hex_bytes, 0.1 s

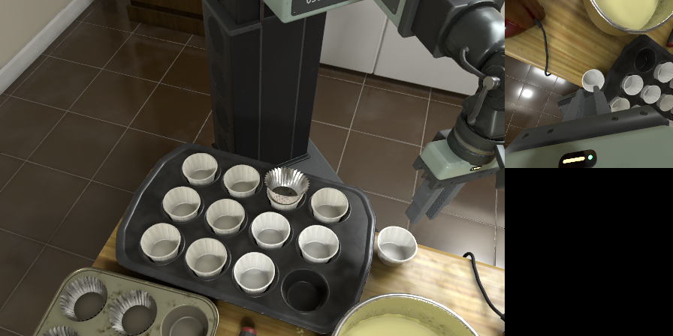R 264 613 399, -16 99 -6, -92 -17 -35, 22. Camera 729, 0 78 62, 100 0 0

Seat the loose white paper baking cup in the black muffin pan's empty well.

8017E787D800800800CCC
